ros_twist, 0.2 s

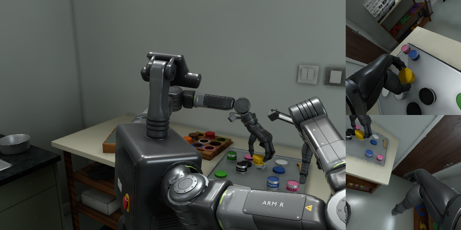R 416 -187 231, 0 0 -100, 94 34 0, 96, tips 15 -12 123, 21 106 124, 4 106 125, -13 107 122, -28 104 102. L 533 206 93, 0 0 -100, -42 91 0, 44, tips 15 -17 124, 24 -76 125, 7 -76 125, -10 -41 57, -22 -41 52. Base. Camera -221 -781 646, 34 89 -29, 93 -36 -1

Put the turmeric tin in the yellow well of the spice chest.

right_twist: {linear: {x: 0.000, y: 0.000, z: 0.000}, angular: {x: 0.00, y: 0.00, z: 0.00}}
right_gripper: {position: 0.096}
right_thumb: {thumb_x: 0.000, thumb_y: 0.000, thumb_z: 0.000}
right_index: {index_x: 0.000, index_y: 0.000, index_z: 0.000}
right_middle: {middle_x: 0.000, middle_y: 0.000, middle_z: 0.000}
right_ring: {ring_x: 0.000, ring_y: 0.000, ring_z: 0.000}
right_little: {little_x: 0.000, little_y: 0.000, little_z: 0.000}
left_twist: {linear: {x: 0.000, y: 0.000, z: 0.000}, angular: {x: 0.00, y: 0.00, z: 0.00}}
left_gripper: {position: 0.029}
left_thumb: {thumb_x: 0.003, thumb_y: -0.005, thumb_z: -0.005}
left_index: {index_x: 0.000, index_y: 0.000, index_z: 0.000}
left_middle: {middle_x: 0.000, middle_y: 0.000, middle_z: 0.000}
left_ring: {ring_x: 0.001, ring_y: -0.005, ring_z: -0.006}
left_little: {little_x: 0.000, little_y: 0.000, little_z: 0.000}
cmd_vel: {linear: {x: 0.000, y: 0.000}, angular: {z: 0.00}}
